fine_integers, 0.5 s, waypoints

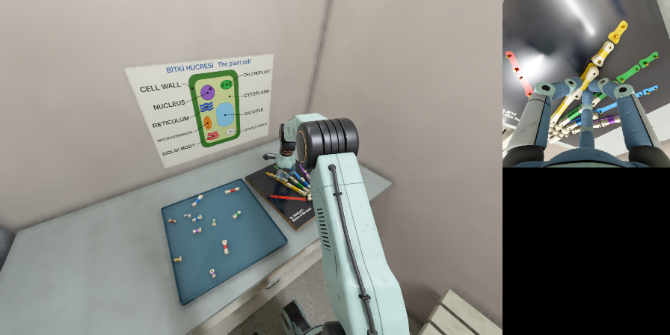R 517 -309 52, 3 -4 -100, 33 -94 4, 9, tips 0 -15 146, 8 7 144, -8 7 144. Base. Camera 53 165 646, 65 -41 -64, -53 -85 0
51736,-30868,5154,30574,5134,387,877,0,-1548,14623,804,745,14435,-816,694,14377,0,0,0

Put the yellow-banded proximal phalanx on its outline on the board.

51760,-30892,3909,30695,5150,395,0,0,-974,14358,562,383,14265,-685,443,14275,-28,-5,1
